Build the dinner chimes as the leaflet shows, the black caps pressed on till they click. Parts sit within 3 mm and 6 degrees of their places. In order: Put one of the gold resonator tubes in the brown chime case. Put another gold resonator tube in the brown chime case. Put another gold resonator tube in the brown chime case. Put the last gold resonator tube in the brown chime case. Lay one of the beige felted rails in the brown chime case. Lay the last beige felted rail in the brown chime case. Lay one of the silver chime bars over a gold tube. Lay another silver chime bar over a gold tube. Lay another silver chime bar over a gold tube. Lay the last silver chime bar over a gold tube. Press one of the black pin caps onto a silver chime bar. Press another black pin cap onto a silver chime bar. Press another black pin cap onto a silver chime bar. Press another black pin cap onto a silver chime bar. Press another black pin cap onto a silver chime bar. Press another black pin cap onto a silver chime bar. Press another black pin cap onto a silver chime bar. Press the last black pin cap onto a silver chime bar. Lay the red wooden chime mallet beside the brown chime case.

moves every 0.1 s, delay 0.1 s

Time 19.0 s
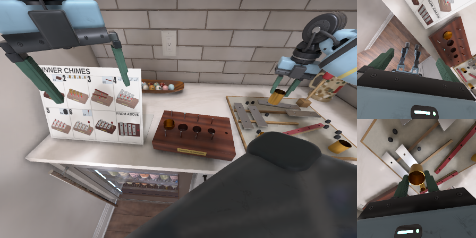C544 R602570356502600500584499446040e636543293 L462534307500600500587500549110e413498250

R439500486499508501500
R439501486499508501500
R439501487500508501500
R439501486500508501500
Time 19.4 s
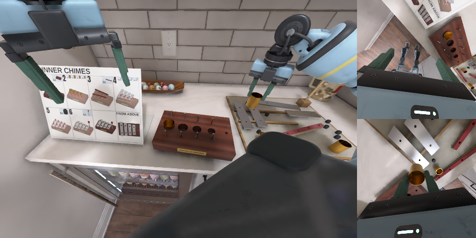C544 R575570351502600500577499436040e629542303 L462534307500600500587500549110e413498250

R439500486500509501500
R439500486499509500500e468493534
R440500487499508500500e465490532
R440500487500508501500
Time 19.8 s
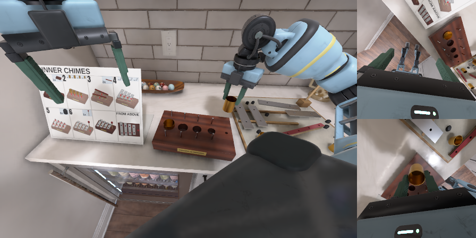C544 R548570345502600500568499426040e615539318 L462534307500600500587500549110e413498250

R440500487500508501500
R442500487500508500500
R446500488500507500500
R454501490500505501500
